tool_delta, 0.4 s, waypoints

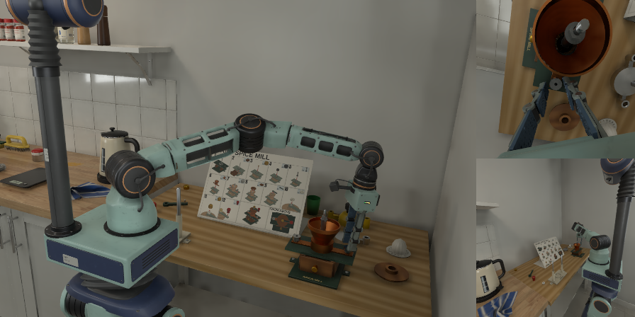R 361 587 1089, -9 100 4, -8 -5 100, 33. Base. Camera 706, 1 29 96, 100 -3 0

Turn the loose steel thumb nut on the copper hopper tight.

R500501500499500397500 B500500500
